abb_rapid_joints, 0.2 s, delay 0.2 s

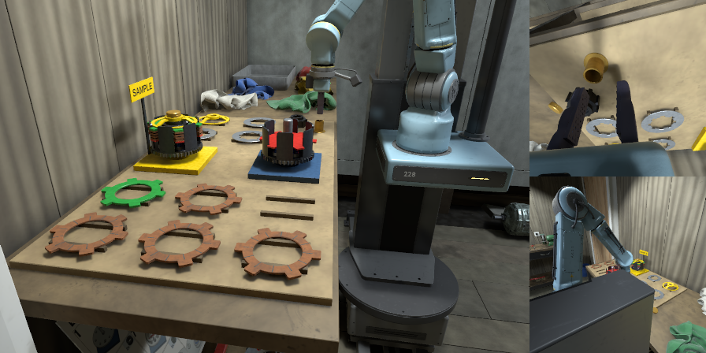R joints 34 14 -45 137 7 40 -14, 147 -305 87, 0 0 -100, 100 0 0, 35. Torso joints 425. Base. Camera 1194 -283 343, -90 -15 -41, -17 99 0
MoveAbsJ [33.9,13.7,-45.4,136.9,7.1,40.3,-13.6], vmax, fine, tool0;
g_MoveTo 34.5;
Set_torso [425.4];
Set_base [0.0,0.0,0.0];

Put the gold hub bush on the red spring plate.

MoveAbsJ [36.9,13.9,-45.3,137.9,8.2,38.9,-16.9], vmax, fine, tool0;
